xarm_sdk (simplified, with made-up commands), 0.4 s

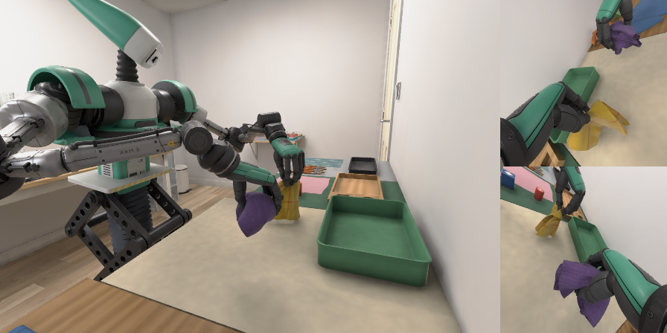R 542 -142 128, 9 10 -99, 62 77 14, 24, tips 15 27 125, 21 68 125, 4 66 125, -13 62 121, -28 63 109. L 544 90 133, 9 -9 -99, -75 65 -13, 0, tips 14 -38 124, 20 -53 126, 2 -52 126, -13 -47 122, -28 -49 109. Base. Camera 736 -624 352, -39 89 -22, 92 39 -4
right.set_servo_cartesian([542.1, -142.2, 128.2, 172.1, 0.6, 141.3])
right.set_gripper_position(216)
right.move_thumb(14.6, 27.5, 124.8)
right.move_index(20.8, 68.2, 125.3)
right.move_middle(4.1, 65.6, 125.3)
right.move_ring(-12.9, 61.6, 121.3)
right.move_little(-27.9, 63.1, 109.3)
left.set_servo_cartesian([543.8, 90.5, 133.0, -172.5, -0.4, -131.0])
left.set_gripper_position(0)
left.move_thumb(13.6, -37.8, 124.0)
left.move_index(20.1, -53.1, 126.1)
left.move_middle(2.4, -51.7, 126.2)
left.move_ring(-12.5, -46.9, 121.5)
left.move_little(-27.9, -49.3, 109.2)
base.move(0.0, 0.0, 0.0)

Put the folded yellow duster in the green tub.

right.set_servo_cartesian([561.6, -128.3, 130.5, 171.1, 0.4, 138.3])
right.set_gripper_position(199)
right.move_thumb(14.8, 28.8, 124.6)
right.move_index(20.8, 67.9, 125.1)
right.move_middle(4.1, 65.2, 125.2)
right.move_ring(-12.9, 61.3, 121.2)
right.move_little(-27.8, 63.8, 109.3)
left.set_servo_cartesian([559.5, 93.8, 133.9, -171.7, -0.7, -127.0])
left.move_thumb(18.8, -68.6, 109.1)
left.move_index(19.4, -33.2, 117.1)
left.move_middle(4.5, -41.0, 120.4)
left.move_ring(-12.5, -47.2, 121.3)
left.move_little(-27.8, -49.5, 109.2)
base.move(0.1, 0.1, 0.0)
